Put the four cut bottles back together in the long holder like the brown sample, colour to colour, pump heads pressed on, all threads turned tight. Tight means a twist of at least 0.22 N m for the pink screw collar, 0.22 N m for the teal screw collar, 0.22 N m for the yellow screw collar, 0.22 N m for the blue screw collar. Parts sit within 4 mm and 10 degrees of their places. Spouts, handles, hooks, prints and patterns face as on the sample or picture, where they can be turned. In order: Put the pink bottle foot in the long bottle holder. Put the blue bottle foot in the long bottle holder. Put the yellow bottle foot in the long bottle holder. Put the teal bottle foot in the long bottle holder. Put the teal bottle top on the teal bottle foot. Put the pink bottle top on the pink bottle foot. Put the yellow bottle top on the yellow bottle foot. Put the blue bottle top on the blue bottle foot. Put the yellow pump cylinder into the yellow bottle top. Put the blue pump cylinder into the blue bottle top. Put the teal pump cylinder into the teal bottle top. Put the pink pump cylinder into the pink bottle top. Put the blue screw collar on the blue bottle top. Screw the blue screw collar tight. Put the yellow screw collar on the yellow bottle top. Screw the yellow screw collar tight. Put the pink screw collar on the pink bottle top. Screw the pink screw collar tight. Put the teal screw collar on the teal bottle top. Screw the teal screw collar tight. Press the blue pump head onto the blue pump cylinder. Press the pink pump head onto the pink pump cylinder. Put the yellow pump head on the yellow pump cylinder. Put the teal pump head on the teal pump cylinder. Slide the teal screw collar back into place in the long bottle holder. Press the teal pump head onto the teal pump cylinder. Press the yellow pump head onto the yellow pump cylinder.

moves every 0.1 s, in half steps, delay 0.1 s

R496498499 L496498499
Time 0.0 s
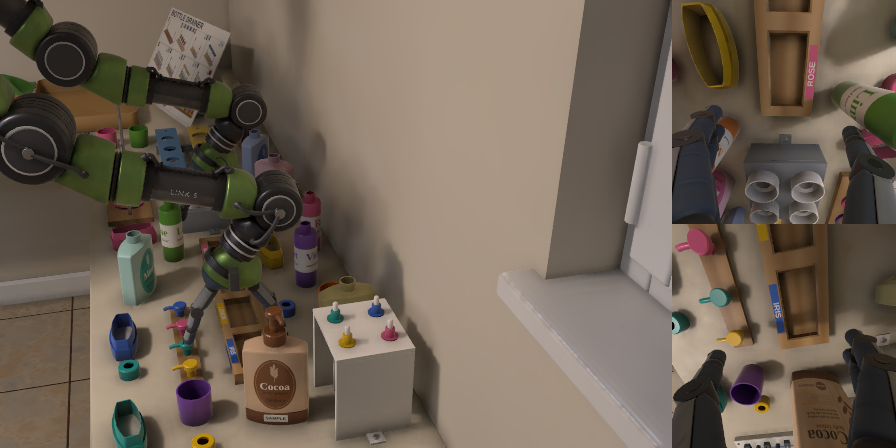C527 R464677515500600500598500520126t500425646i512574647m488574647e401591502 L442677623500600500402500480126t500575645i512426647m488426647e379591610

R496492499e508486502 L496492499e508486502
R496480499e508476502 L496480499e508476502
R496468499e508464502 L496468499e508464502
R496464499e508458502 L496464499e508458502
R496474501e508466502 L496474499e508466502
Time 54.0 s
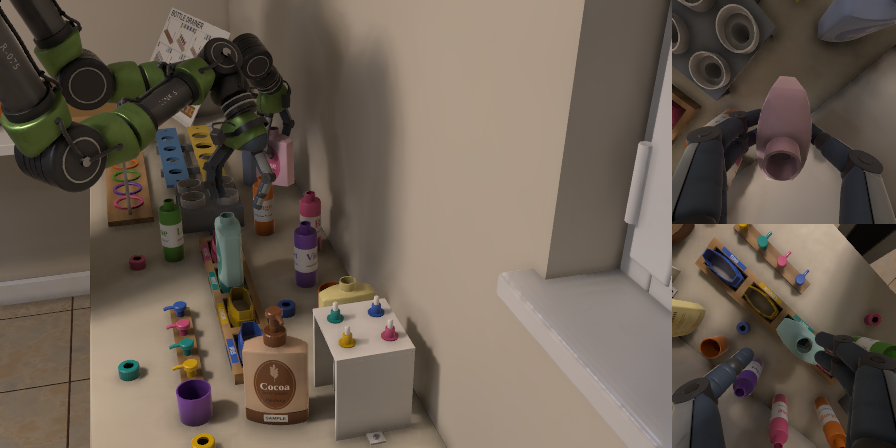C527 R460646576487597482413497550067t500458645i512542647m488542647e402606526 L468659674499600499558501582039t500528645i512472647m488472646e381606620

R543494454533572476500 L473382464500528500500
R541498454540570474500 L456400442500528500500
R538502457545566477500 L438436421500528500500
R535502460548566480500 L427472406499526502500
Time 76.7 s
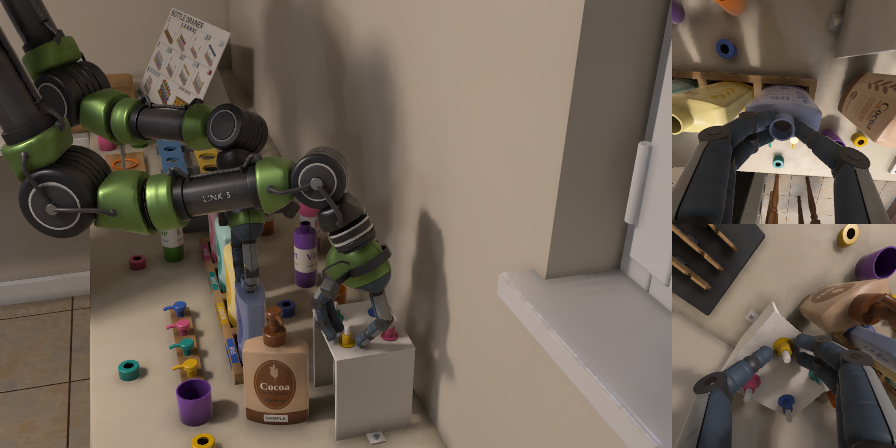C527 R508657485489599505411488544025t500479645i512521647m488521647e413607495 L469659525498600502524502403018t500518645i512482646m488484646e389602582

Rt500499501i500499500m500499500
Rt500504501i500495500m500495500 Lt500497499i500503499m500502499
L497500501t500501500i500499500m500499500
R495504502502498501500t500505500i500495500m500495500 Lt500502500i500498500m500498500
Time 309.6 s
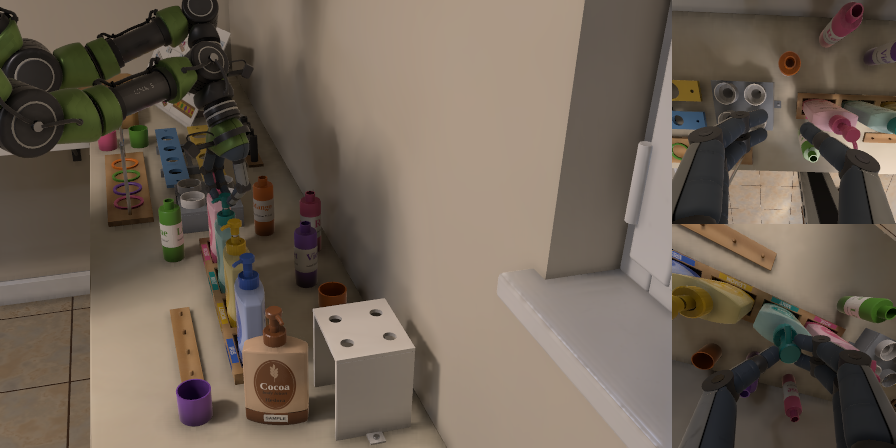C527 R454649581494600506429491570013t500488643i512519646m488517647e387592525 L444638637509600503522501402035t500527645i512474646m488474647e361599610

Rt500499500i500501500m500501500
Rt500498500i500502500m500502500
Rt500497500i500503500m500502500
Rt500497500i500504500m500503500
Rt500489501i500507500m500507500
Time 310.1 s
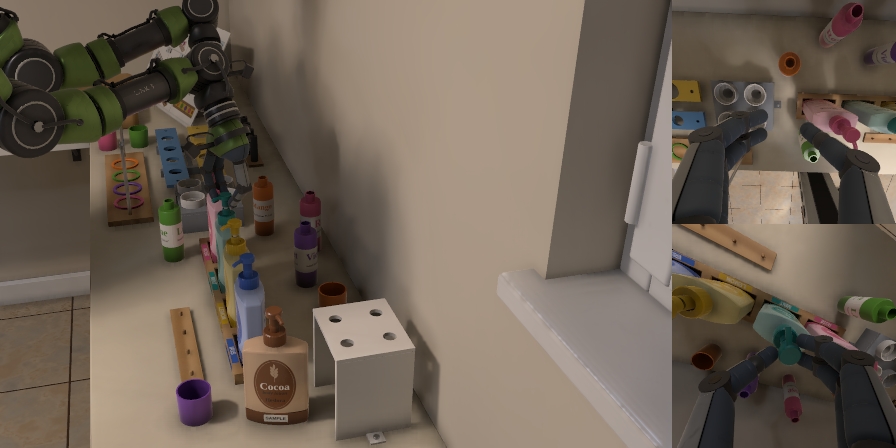C527 R454649581494600506429491570019t500485644i512522646m488520647e387592524 L444638637509600503522501402035t500527645i512474646m488474647e361599610

Ri500505501m500506500
Rt500492501i500501500
Rt500496501i500499500m500501500
hold
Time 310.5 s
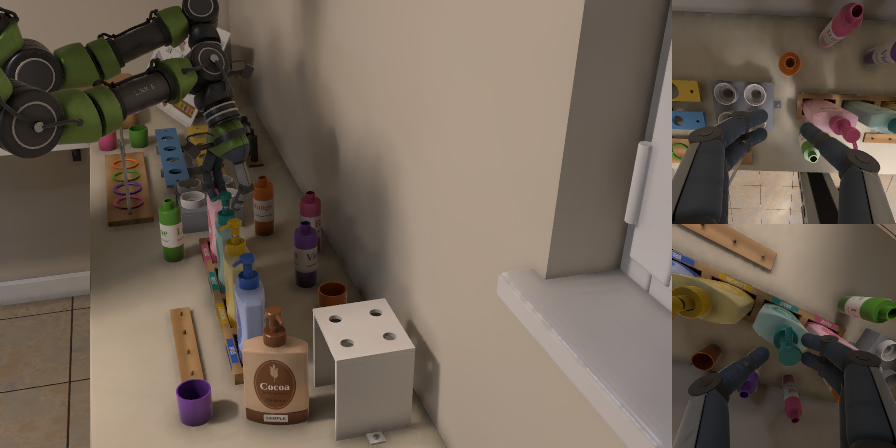C527 R454649581494600506429491570035t500474645i512526646m488526647e387592524 L444638637509600503522501402035t500527645i512474646m488474647e361599610

hold
R499496497
R499486497
R498472495500502500500
R496456482499506497500
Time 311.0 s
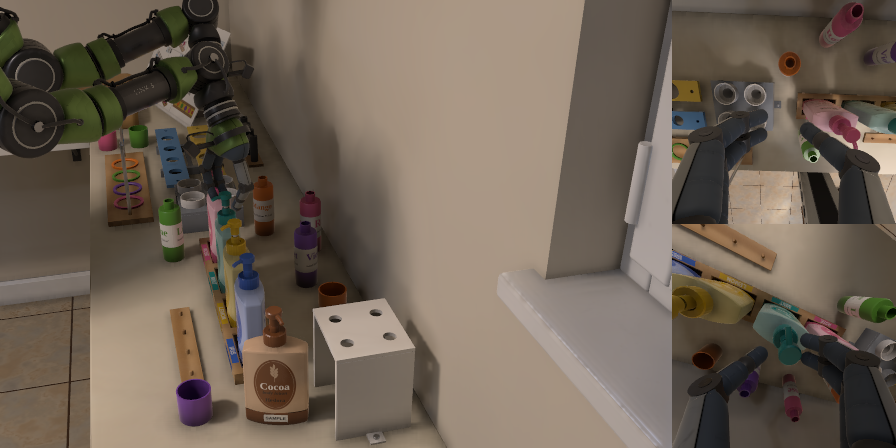C527 R454648581494600506429491570036t500473645i512526646m488526647e387592524 L444638637509600503522501402035t500527645i512474646m488474647e361599610

R494448464495512496500
R491448443492518493500
R491454433490522492500
R492470437490520492500
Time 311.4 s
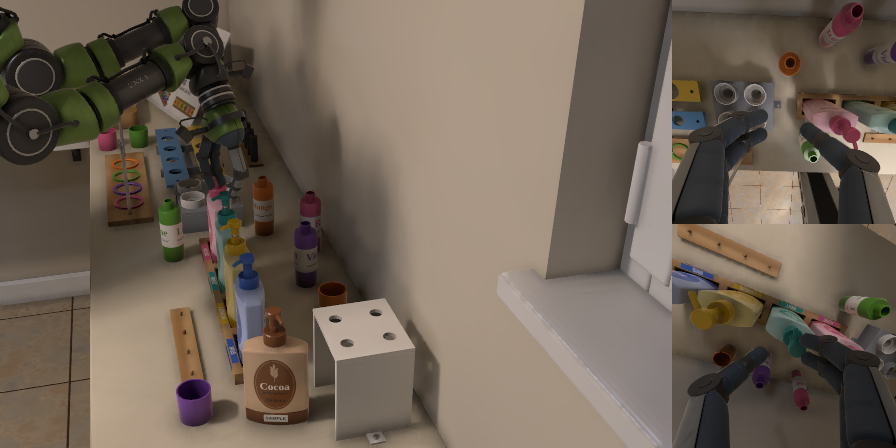C527 R453640575497600504435495576036t500473645i512526646m488526647e386594522 L444638637509600503522501402035t500527645i512474646m488474647e361599610

R493486450493514495500
R496498471494508498500
R497500484
hold
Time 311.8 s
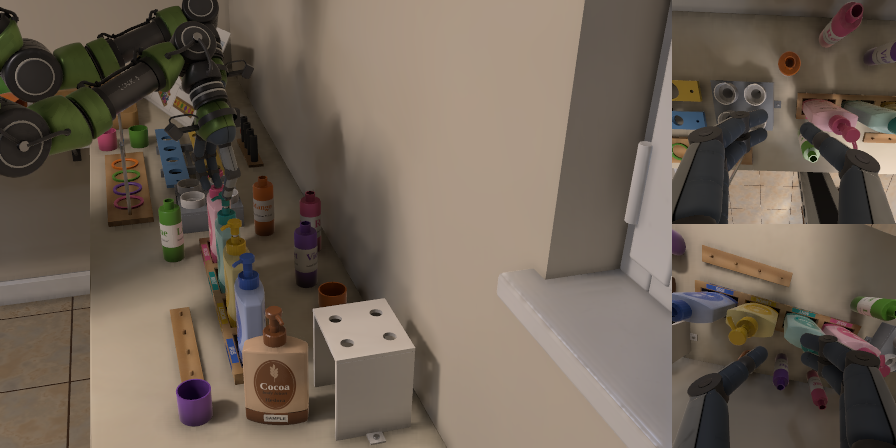C527 R452638567500600500441500581036t500473645i512526646m488526647e384597519 L444638637509600503522501402035t500527645i512474646m488474647e361599610

hold
hold
R498500506502502501500t500505500i500495500m500494500
R499502515502504501500
R499504525504506501500t500505500i500495500m500494500
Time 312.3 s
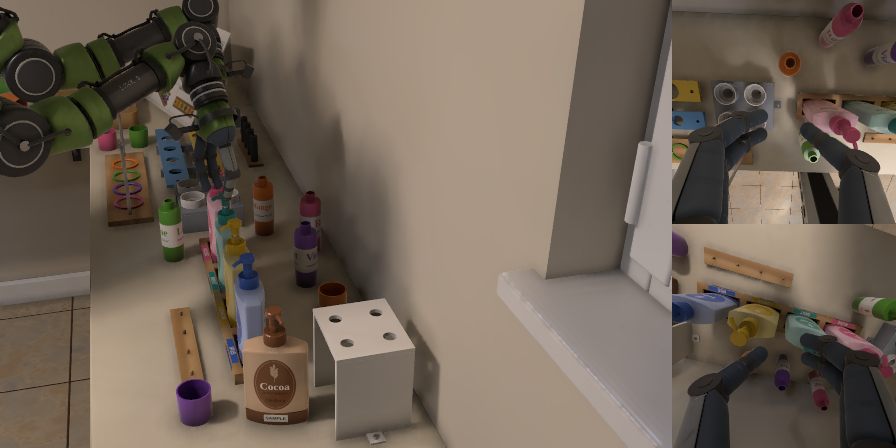C527 R452638567500600499441500581034t500474645i512525646m488525647e384596519 L444638637509600503522501402035t500527645i512474646m488474647e361599610

R501504530504508501500t500505500i500495500m500494500
R500504534504510501500t500505500i500495500m500494500
R501504537504510501500t500505500i500495500m500494500
R499506536504510501500t500505500i500495500m500494500
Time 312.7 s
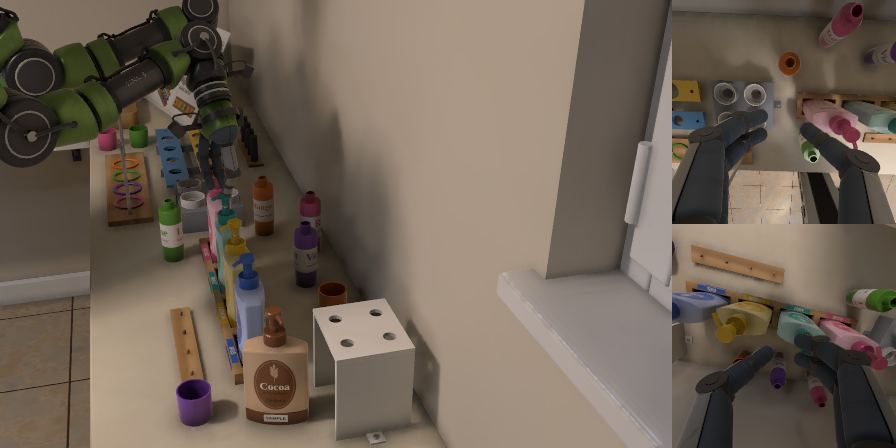C527 R453639572499600501445498584020t500481645i512519646m488517647e386594522 L444638637509600503522501402035t500527645i512474646m488474647e361599610

R500506534504510501500t500505500i500495500m500494500
R500512530t500505500i500495500m500494500
R500518522502504501500t500505500i500495500m500494499
R500520513502502501500t500505500i500495500m500494499
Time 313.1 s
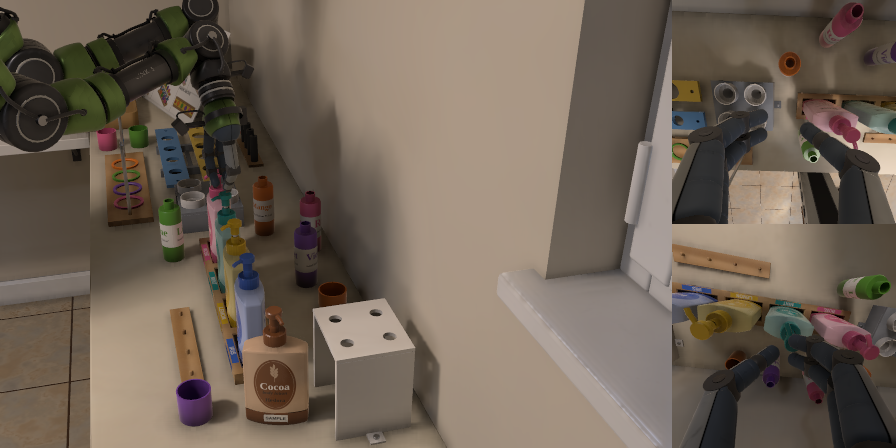C527 R453640579498600503450497586008t500487645i512513647m488510647e388590527 L444638637509600503522501402035t500527645i512474646m488474647e361599610

R498520506t500505500i500495500
R498518499t500505500i500495500m500497500
R499516497t500501500i500499500m500500501
R497518497t500511494i500491496m500491496
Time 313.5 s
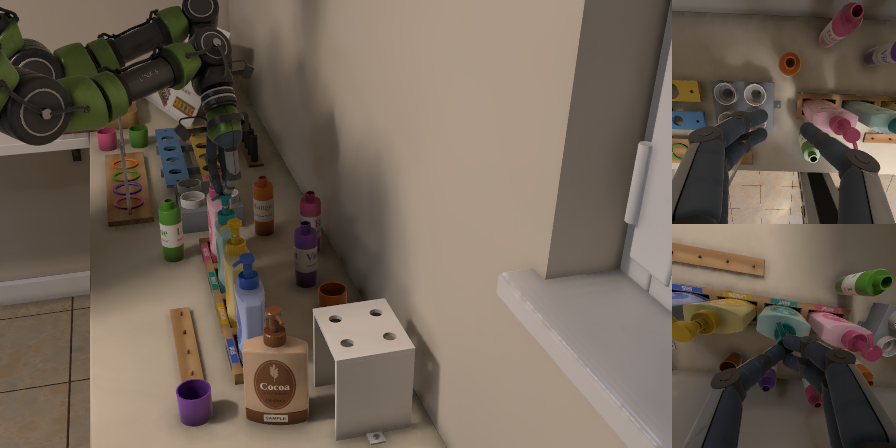C527 R453644581498600504451496587000t500493646i512507647m488505646e389588528 L444638637509600503522501402035t500527645i512474646m488474647e361599610

R497520497t500525484i500481489m500480489
R497524497t500535472i500472482m500471481
R497526497
R499522497t500527479i500479487m500477485
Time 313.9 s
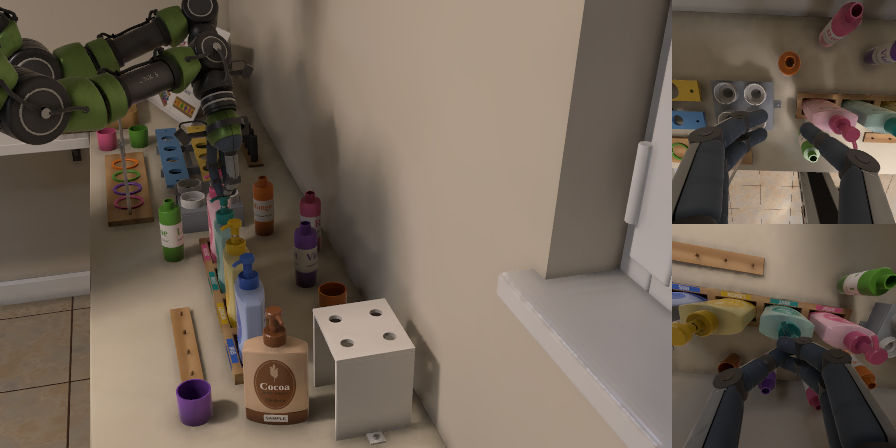C527 R453646581498600504451496587000t500505638i512496641m488495641e389588528 L444638637509600503522501402035t500527645i512474646m488474647e361599610

R497520497t500516488i500486491m500486490
R497514497t500515489i500488493m500487492
R497506497t500516488i500487493
Rt500517487i500486492m500486491
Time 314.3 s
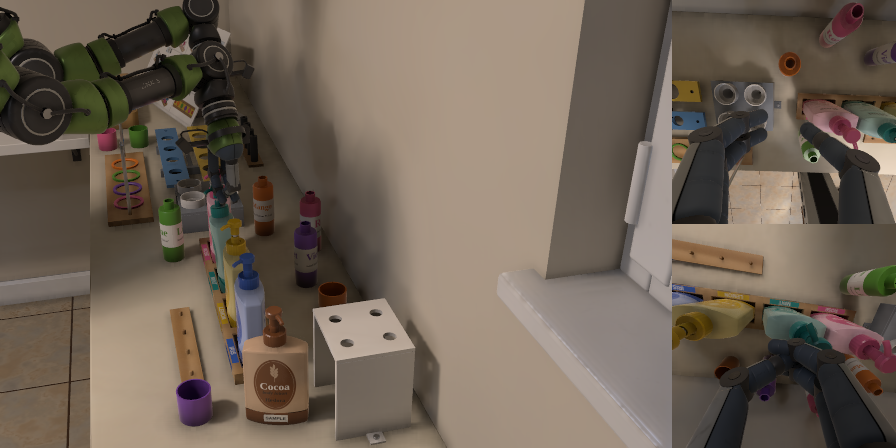C527 R453650581498600504451496587000t500509636i512493639m488491639e389588528 L444638637509600503522501402035t500527645i512474646m488474647e361599610

Ri500485491m500485490
Rt500518486
Rt500514489i500489493m500488493
Rt500510493i500492496m500492496
Rt500505497i500497499m500496499
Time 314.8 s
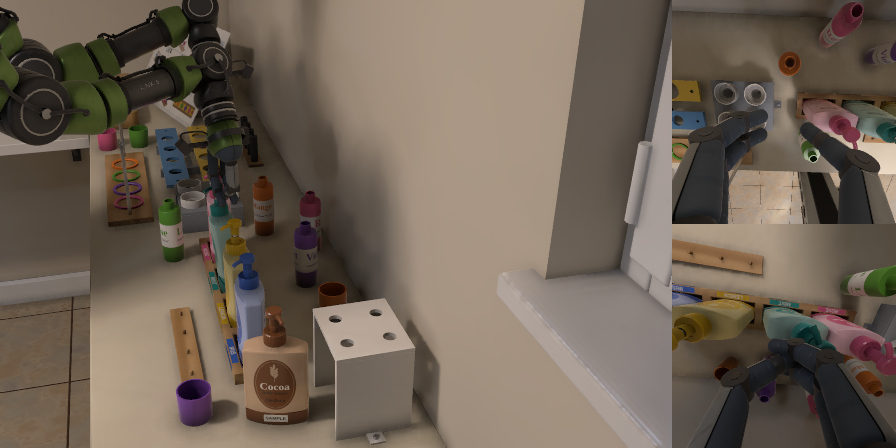C527 R453650581498600504451496587000t500509636i512493640m488491640e389588528 L444638637509600503522501402035t500527645i512474646m488474647e361599610

Rt500499501i500501502m500500502
Rt500494504i500505504m500505504
Rt500490505i500508505m500508505
Rt500489505i500509505m500509505
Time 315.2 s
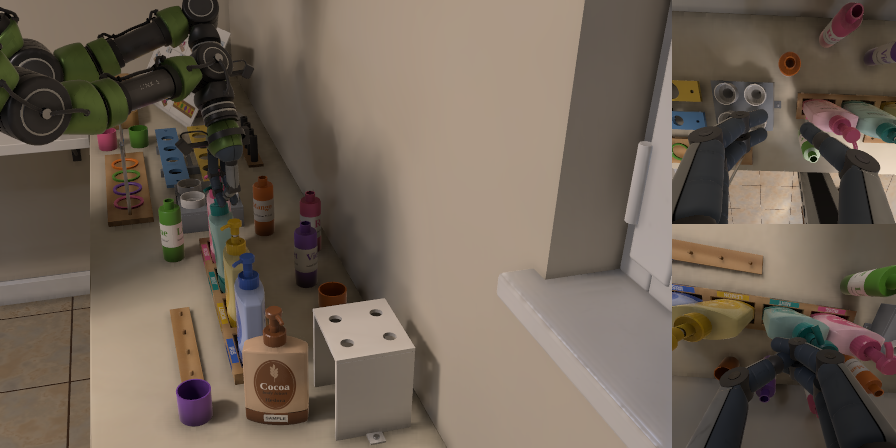C527 R453650581498600504451496587000t500507638i512495643m488494643e389588528 L444638637509600503522501402035t500527645i512474646m488474647e361599610

R497500497t500489505i500509506m500509505
Ri500510506
Rt500489504m500510505
R497498497t500489504m500511505
Rm500511506
Rt500490504m500511506
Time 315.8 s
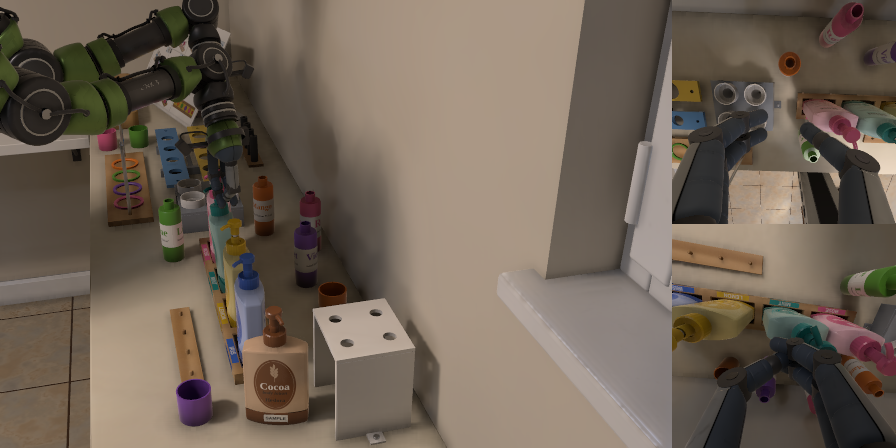C527 R453650581498600504451496587000t500505638i512494643m488493644e389588528 L444638637509600503522501402035t500527645i512474646m488474647e361599610

Rt500491503i500512506
Rt500491503
hold
Rt500492502i500512506
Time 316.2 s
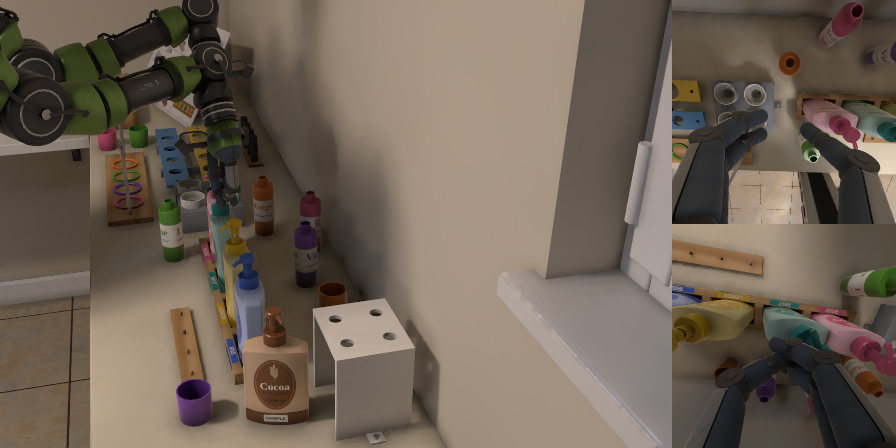C527 R453650581498600504451496587000t500503638i512493643m488492644e389588528 L444638637509600503522501402035t500527645i512474646m488474647e361599610

hold
Ri500512506
Rt500493502m500512506
R500496496t500493502
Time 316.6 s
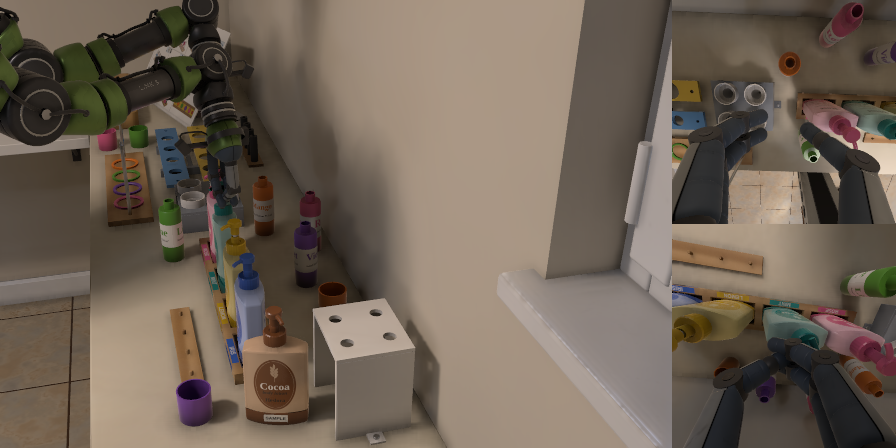C527 R453650581498600504451496587000t500502638i512492642m488491643e389588528 L444638637509600503522501402035t500527645i512474646m488474647e361599610

R500494496m500513506
R500490494t500493502
R498488495
R498488493t500492501
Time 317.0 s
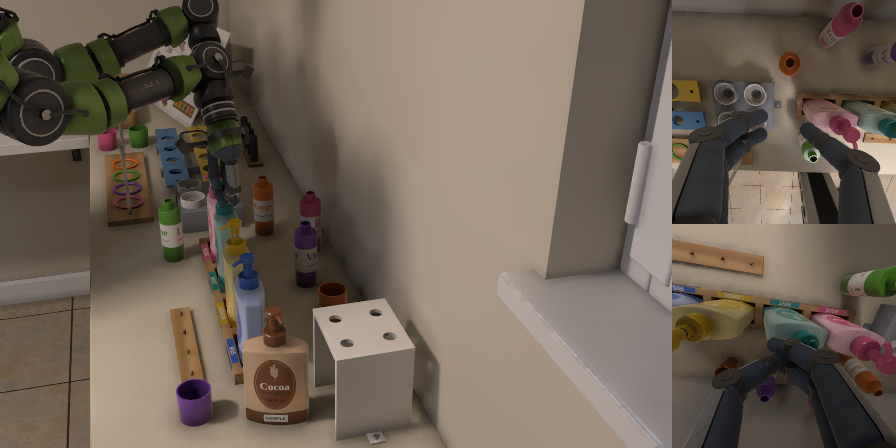C527 R453650581498600504451496587000t500502637i512491642m488490643e389589528 L444638637509600503522501402035t500527645i512474646m488474647e361599610

R498488495
R498488493
R500486494
R500486494t500493501
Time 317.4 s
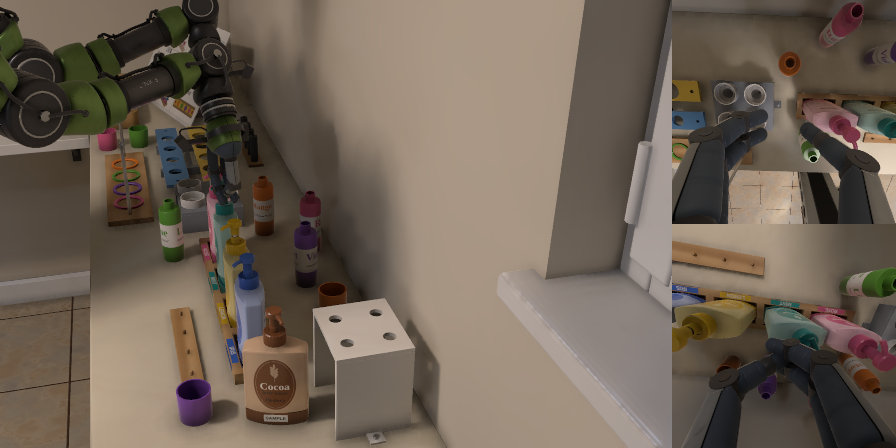C527 R453647580498600504451496587000t500501636i512490641m488489642e389589527 L444638637509600503522501402035t500527645i512474646m488474647e361599610

R500486496
R499486497
R497486497
R499484497i500516508
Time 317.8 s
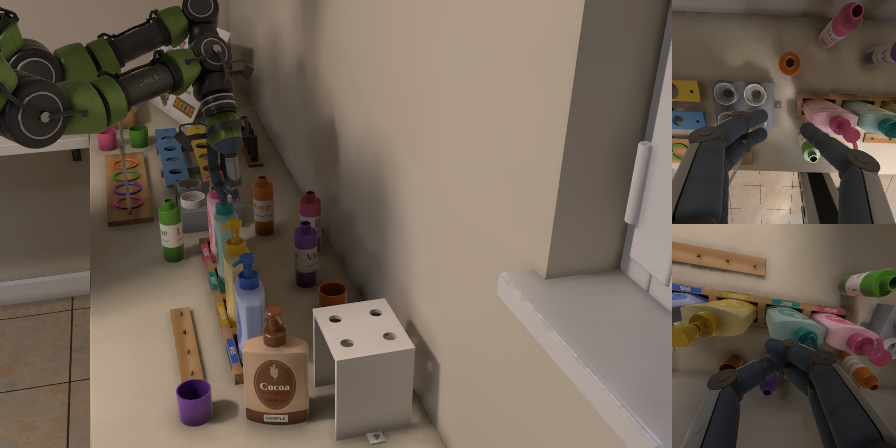C527 R453646580498600504451496587000t500500636i512489641m488488642e389589527 L444638637509600503522501402035t500527645i512474646m488474647e361599610

R496482499
R498482499
R497482501
R498486499
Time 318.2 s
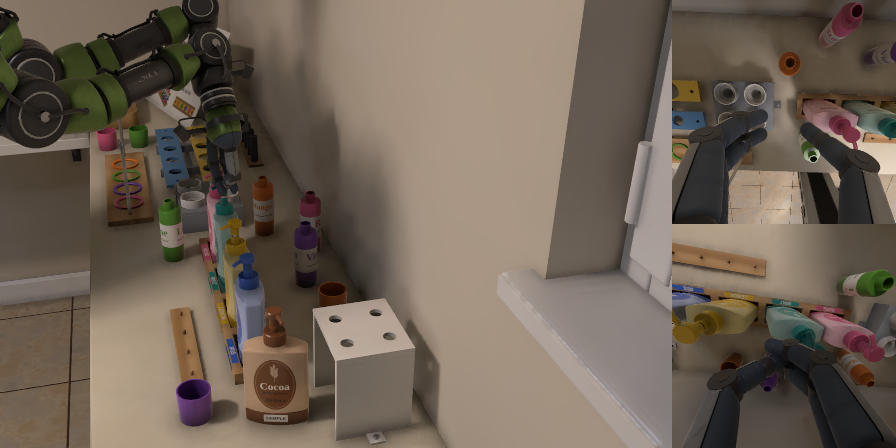C527 R453643580498600504451496587000t500500636i512489641m488488642e389589527 L444638637509600503522501402035t500527645i512474646m488474647e361599610

hold
hold
hold
R497496501498498499500t500495501m500516508 L495498509
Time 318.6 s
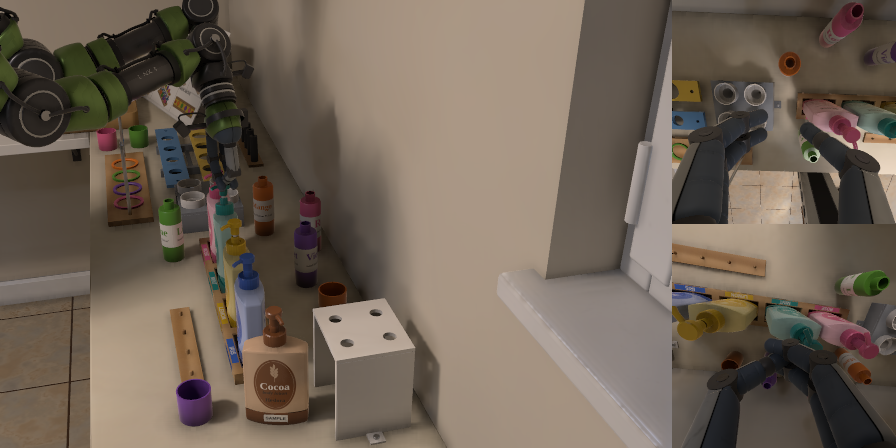C527 R453641580498600504451496587000t500500636i512489641m488488642e389589528 L444638637509600503522501402035t500527645i512474646m488474647e361599610

R496494505498496499500t500487502i500523509m500523509 L490498520
R494492511496492499500t500473504i500535510m500533509 L487498534
R493490512494490500500t500465504i500541510m500539509 L486498537
R492490516492488499500t500465505i500541511m500546511 L488498538
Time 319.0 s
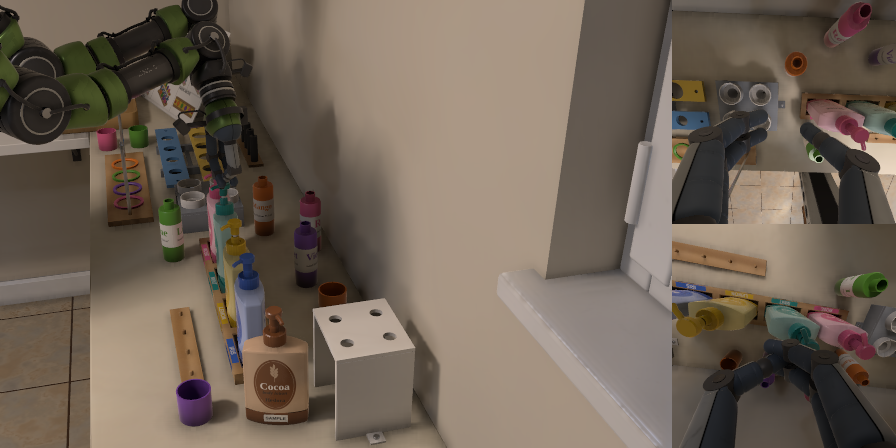C527 R453641582498600501448498585000t500492635i512501645m488490639e389588529 L442638642509600503522501402035t500527645i512474646m488474647e360598612

R493490519490486498500i500532504m500544511 L488496532
R493492519490484498500t500491501i500513499m500518501 L492498521
R493494519490484498500t500498502m500506498
R493496519490484498500t500501503i500502499
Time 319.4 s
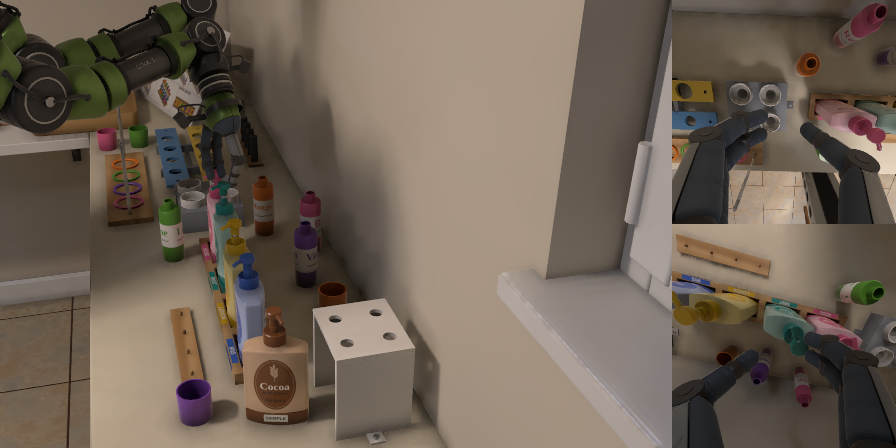C527 R452639586499600495440503580050t500464640i512532649m488532650e389585533 L441638647509600503522500402035t500527645i512474646m488474647e361597615

R491500518490486498500i500500499
R491502518490486498500t500502502m500500499
R491502518493486497500t500501502i500500499
R493502514494488498500t500501502i500500499
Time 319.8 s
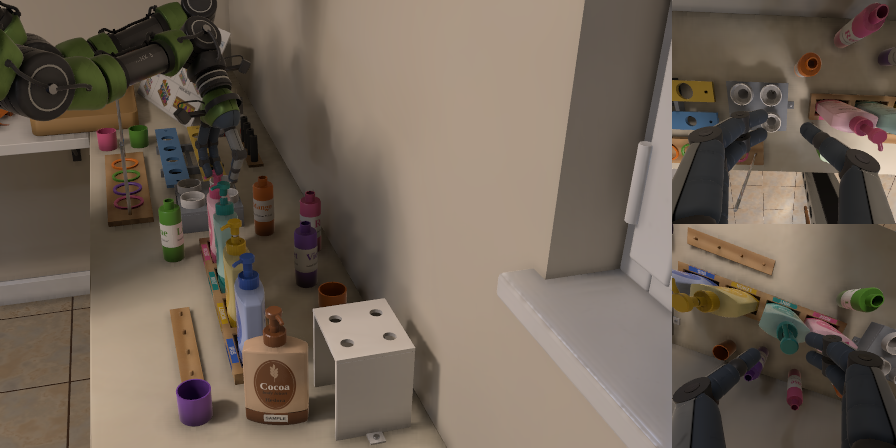C527 R451640589500599489434509574049t500466643i512532648m488532648e389581537 L441638647509600503522501402035t500527645i512474646m488474647e361597615

R494502511494490498500
R496508505t500501501
R497516497m500500499
R499526491
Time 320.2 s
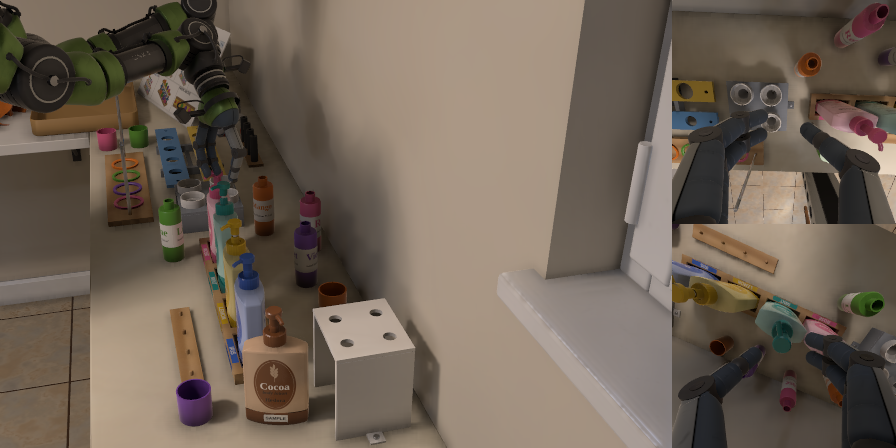C527 R450641591502599486431511571048t500467645i512531647m488532648e388580539 L441638647509600503522501402035t500527645i512474646m488474647e361597615

R500532489t500501501i500499499m500499499
R500538489
R500542489
R500542489
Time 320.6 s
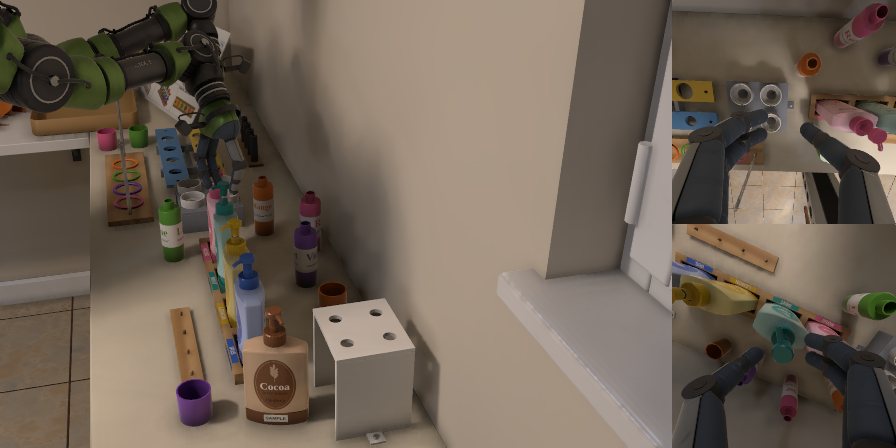C527 R451648590502599486431511571046t500468646i512530646m488531647e389580539 L441638647509600503522501402035t500527645i512474646m488474647e361597615

R500540489
R500532489
R499526491
R498520493
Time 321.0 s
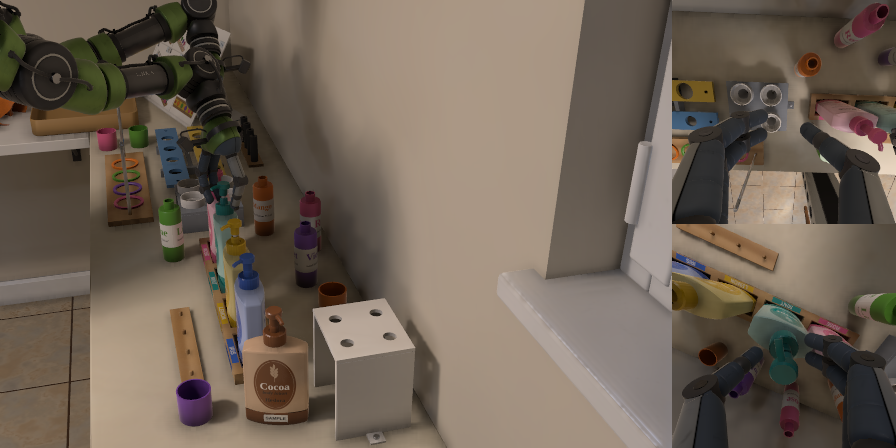C527 R451654588502599486431511571046t500468646i512530646m488531647e389579539 L441638647509600503522501402035t500527645i512474646m488474647e361597615

R498516493
hold
hold
hold
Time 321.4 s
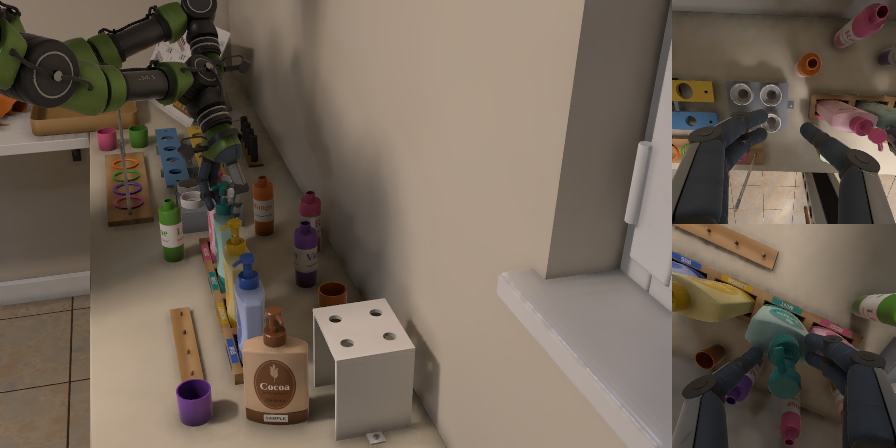C527 R451657588502599486431511571046t500468646i512530646m488531647e390578540 L441638647509600503522501402035t500527645i512474646m488474647e361597615

hold
Rt500504500i500496500m500496500
R498496495t500505500m500495500
Rt500505500i500496500m500495500
Rt500505500i500496500m500495500
Rt500505500i500496500m500495500
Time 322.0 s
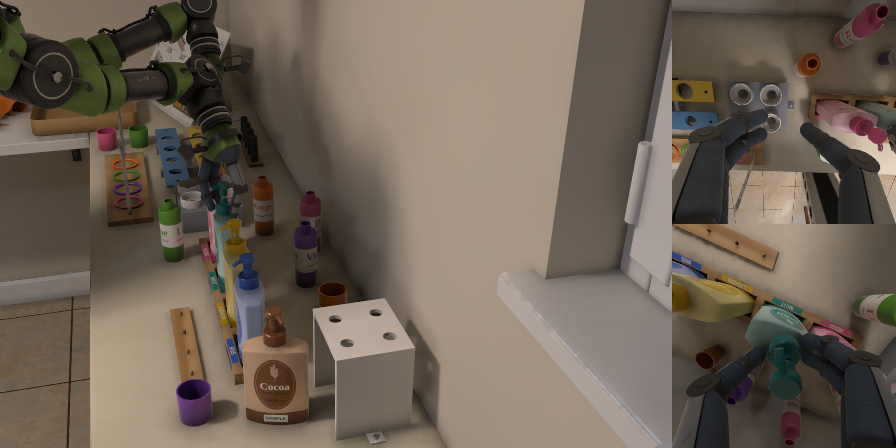C527 R451657588502599486431511571036t500473646i512526646m488526647e390579539 L441638647509600503522501402035t500527645i512474646m488474647e361597615

Rt500505500i500496500m500495500
Rt500505500i500496500m500495500
Rt500501500i500496501m500499500
Rt500504499i500498500m500497499
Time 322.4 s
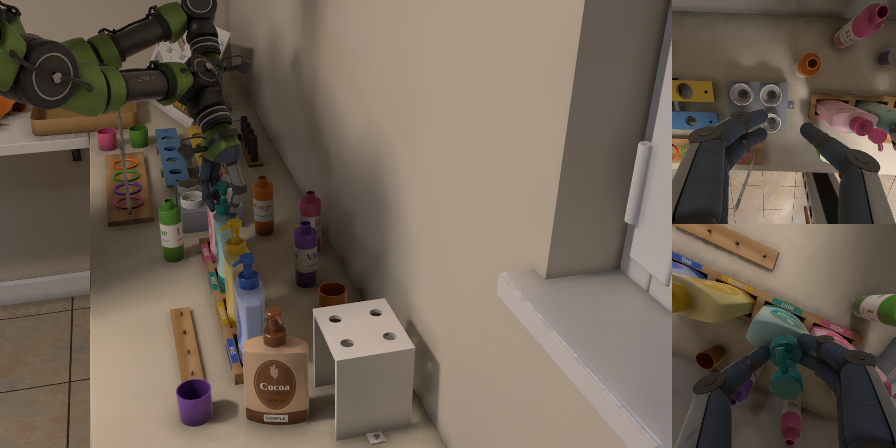C527 R451656588502599486431511571028t500477646i512522647m488522647e390579539 L441638647509600503522501402035t500527645i512474646m488474647e361597615

Rt500513495i500492497m500491497
R500496496t500520492i500487495m500485495
R500492496t500521491i500485494m500483494
R500490494i500484495m500482494
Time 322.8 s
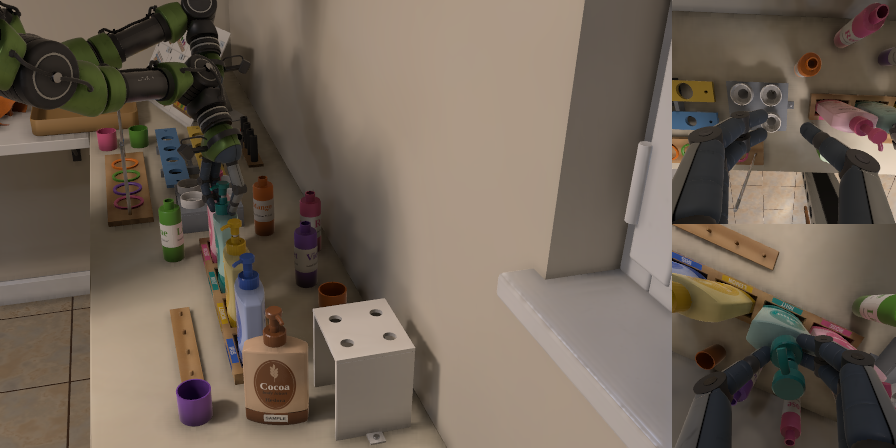C527 R451656588502599487431511571025t500480644i512522646m488521647e390579539 L441638647509600503522501402035t500527645i512474646m488474647e361597615

R499490491
hold
hold
hold
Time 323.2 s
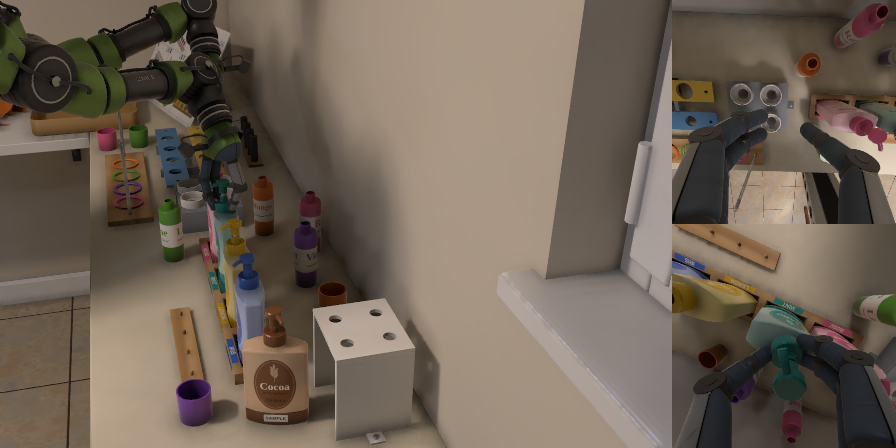C527 R451655587502599487431511571025t500480644i512521646m488521646e389580538 L441638647509600503522501402035t500527645i512474646m488474647e361597615

hold
R498498493504500501500
R500498489506500502500
R502500484509500504500
R503502482512500502500
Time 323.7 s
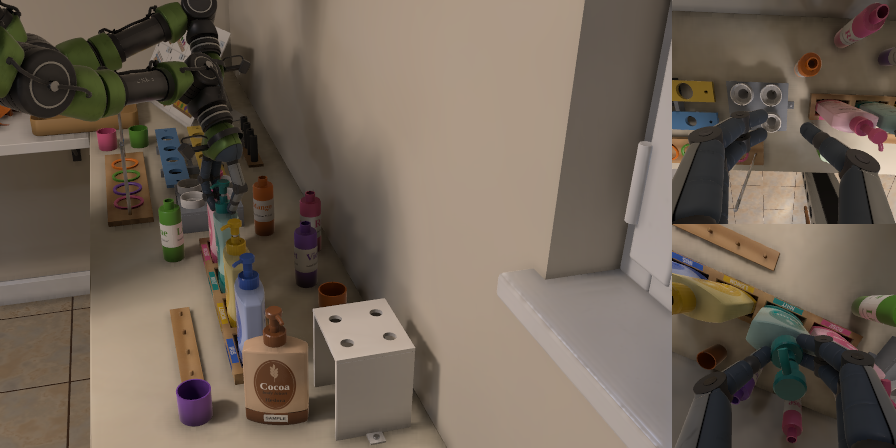C527 R451655587501599488431509571025t500480644i512521646m488521646e389581537 L441638647509600503522501402035t500527645i512474646m488474647e361597615

R502504477516498504500
R502504477518498504500
R503504475517498506500
R504504478515500506500
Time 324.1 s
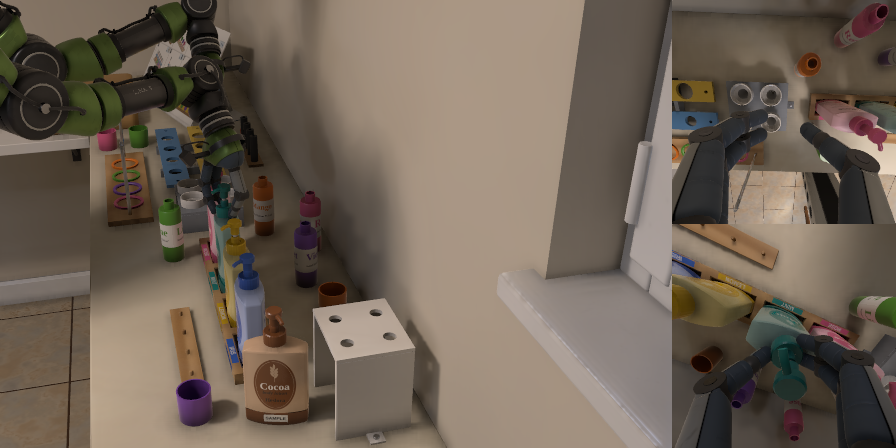C527 R452656583498600499430500571025t500480644i512521646m488521647e387589529 L441638646509600503522501402035t500527645i512474646m488474647e361597615

R503504482513500505500
R502504484510500502500
R500506489
R498506493
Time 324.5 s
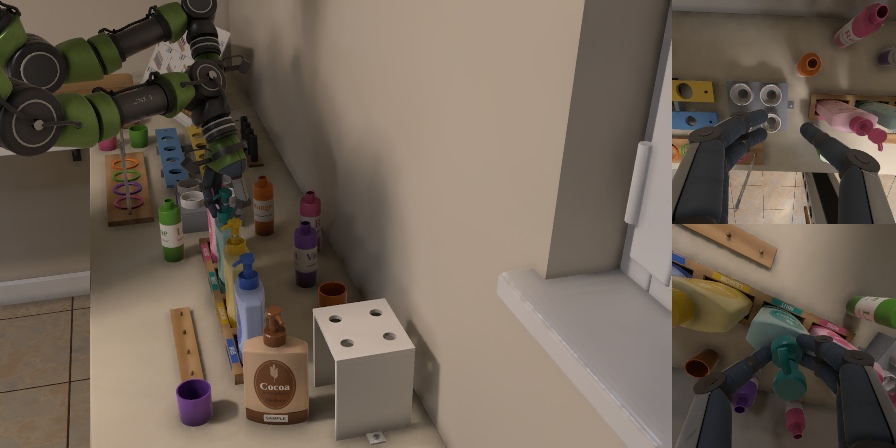C527 R453658581496600505430494571025t500480644i512521646m488521646e386592525 L441638647509600503522501402035t500527645i512474646m488474647e361597615

R499506497502500501500
R499506497
hold
hold
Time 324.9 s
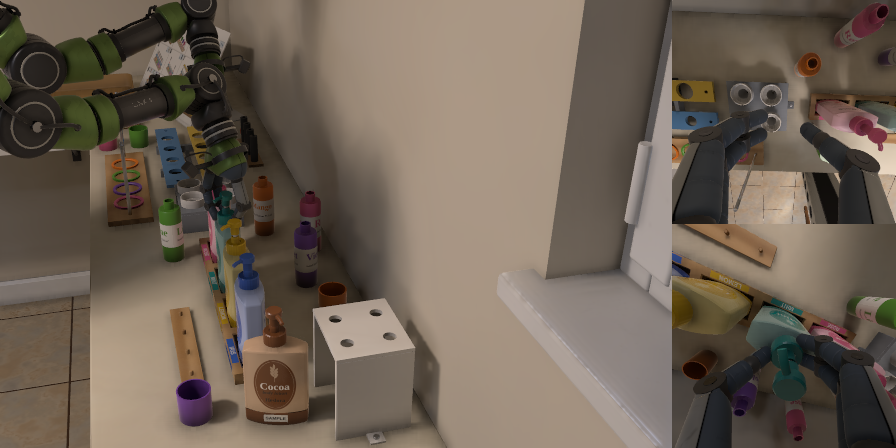C527 R453658581496600506430493571025t500480644i512521646m488521646e387592525 L441638647509600503522501402035t500527645i512474646m488474647e361597615

Rt500518493i500484494
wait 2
Rt500510497i500492497m500491497
R497500497t500501500i500500501m500500501
Rt500499500i500501500m500501500
R498498495t500498500i500502500m500503500
R497494497500498500500t500497500i500503500
R497486497498496499500i500502500
R499474497498494499500m500501500
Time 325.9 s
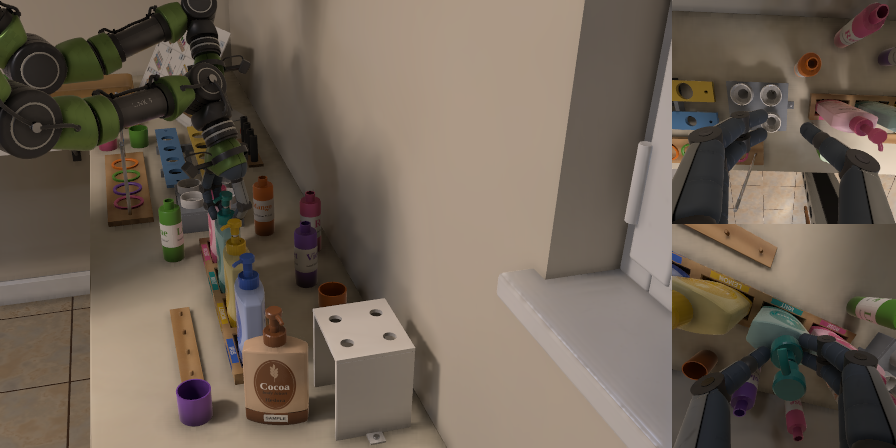C527 R453658581496600506430493571032t500476645i512525646m488525647e386592525 L441638647509600503522501402035t500527645i512474646m488474647e361597615

R499462497499492497500t500499500m500501500
R498456499499492497500t500499500
R498454499498492499500t500498500
R498460499496492499500
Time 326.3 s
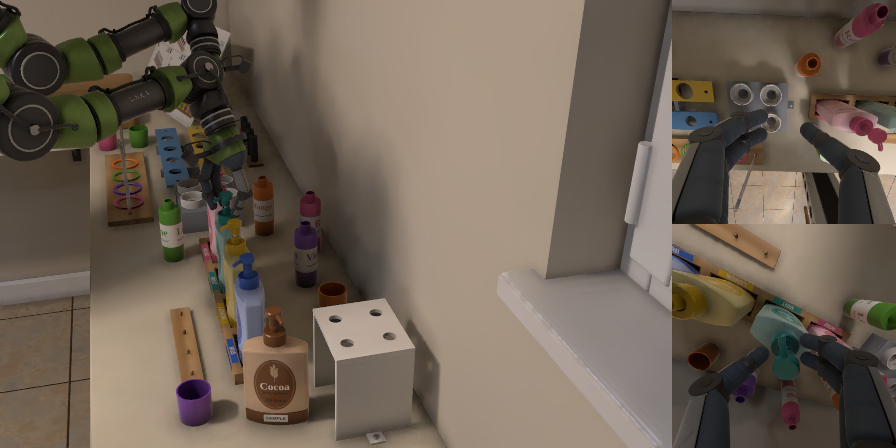C527 R453652581497600504426494567034t500475645i512525646m488525647e386593524 L441638647509600503522501402035t500527645i512474646m488474647e361597615

R499468497i500501500
R499480497498496499500
hold
hold
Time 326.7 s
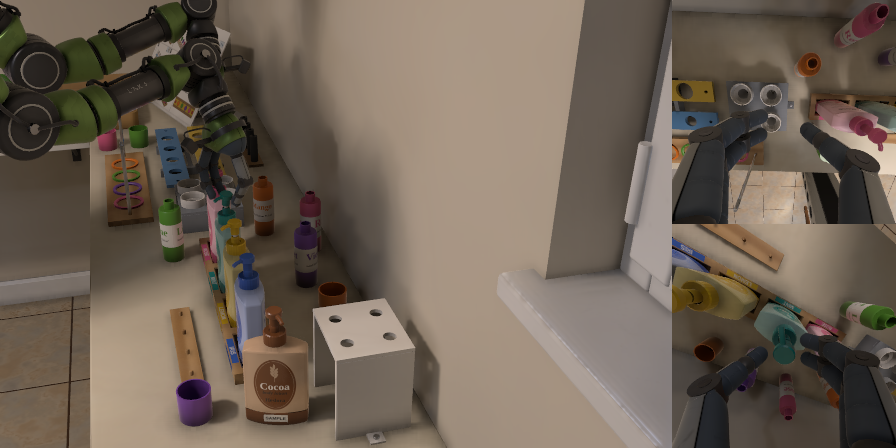C527 R453647581497600503424496565036t500473645i512526646m488526647e385593524 L441638647509600503522501402035t500527645i512474646m488474647e361597615

hold
R499498497t500503501i500496500m500495500
Rt500504501i500495500m500494500
Rt500504500
Rt500506500i500495500m500494500
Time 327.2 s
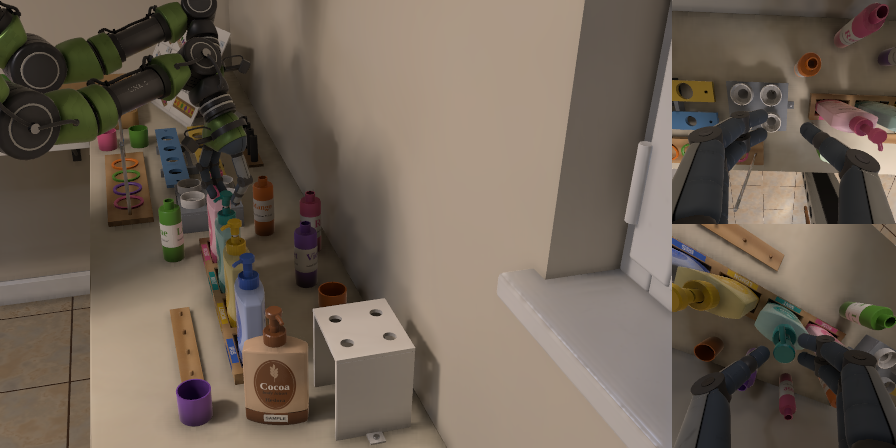C527 R453647581497600503424496565029t500476646i512523646m488521647e386593525 L441638647509600503522501402035t500527645i512474646m488474647e361597615

Rt500506500i500495500m500494500
Rt500505500i500495500m500494500
Rt500505500i500495500m500494500
Rt500500499i500495500m500499499
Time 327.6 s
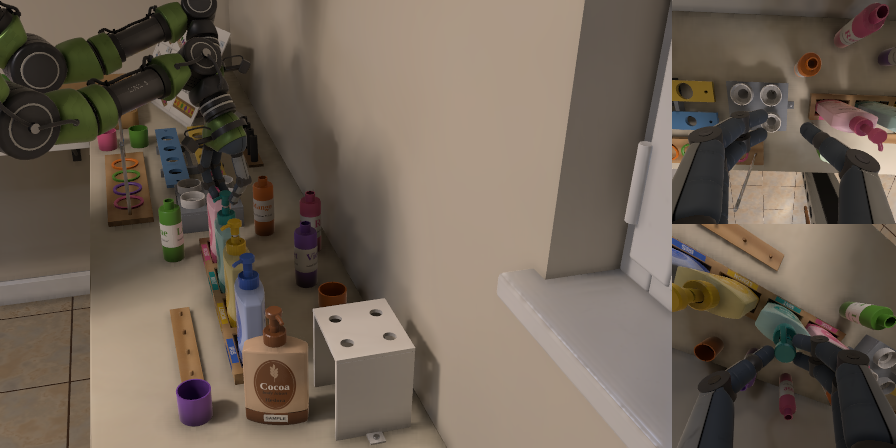C527 R453647581497600503424496565018t500481646i512517647m488516647e386593525 L441638647509600503522501402035t500527645i512474646m488474647e361597615

Rt500502499i500499500m500497499
Rt500516494i500490496m500487495
R499498497500506500500t500528486i500481491m500478490
R499498497500510500500t500527486i500481491
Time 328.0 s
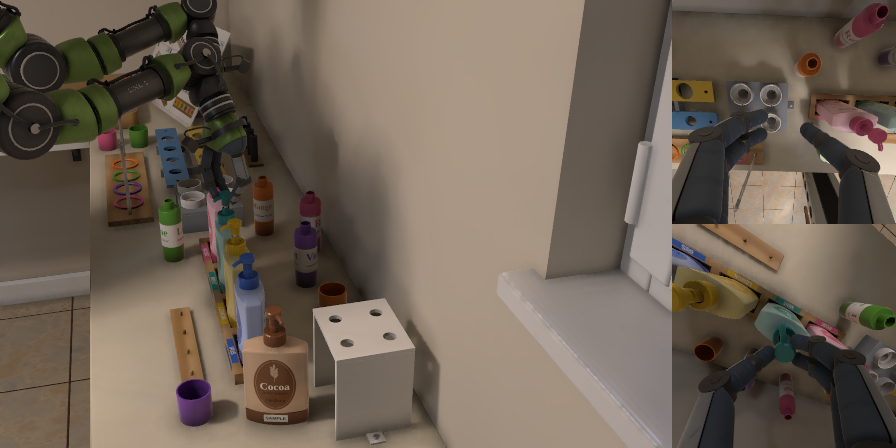C527 R453647581497600503424496565015t500483645i512515646m488515647e386593525 L441638647509600503522501402035t500527645i512474646m488474647e361597615

R499500497500512500500t500525487i500480491m500478490
R497502497500510500500
R497508497i500478490m500477489
R497514497t500525488
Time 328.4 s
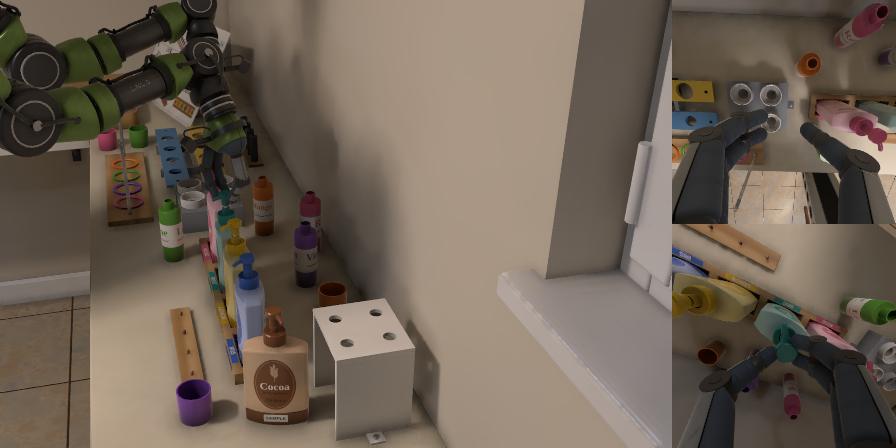C527 R453647581497600503429496570013t500485644i512516646m488514647e386592525 L441638647509600503522501402035t500527645i512474646m488474647e361597615

R497518497t500528485i500475488m500474487
R497520497t500531482i500473486m500472486
R497522497t500532481i500471485m500471485
R499524497500500500500
